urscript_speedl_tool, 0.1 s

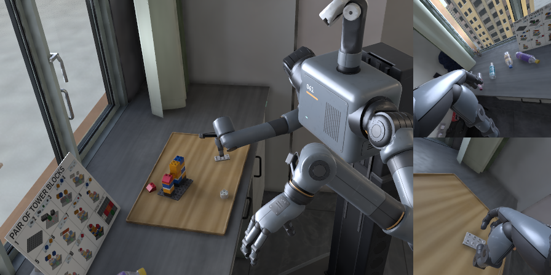R -20 1191 1584, -1 100 -1, 1 1 100, 20, tips 17 21 108, 26 72 109, 6 44 75, -13 40 67. L 89 817 732, 0 100 0, 91 0 42, 96, tips 17 13 122, 29 -106 123, 6 -107 125, -18 -107 121. Base. Camera 1240, -4 58 82, 100 7 0

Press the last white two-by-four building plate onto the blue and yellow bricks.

speedl(in_tool([-0.020, 0.019, 0.075, 0.00, 0.01, 0.31]), a=5) # right
rq_move(202) # right
set_thumb([0.000, 0.000, 0.000]) # right
set_index([0.000, 0.000, 0.000]) # right
set_middle([0.000, 0.000, 0.000]) # right
set_ring([0.000, 0.000, 0.000]) # right
speedl(in_tool([0.000, 0.000, 0.000, 0.00, 0.00, 0.00]), a=5) # left
rq_move(0) # left
set_thumb([0.000, 0.000, 0.000]) # left
set_index([0.000, 0.000, 0.000]) # left
set_middle([0.000, 0.000, 0.000]) # left
set_ring([0.000, 0.000, 0.000]) # left
set_base([0.000, 0.000, 0.00])
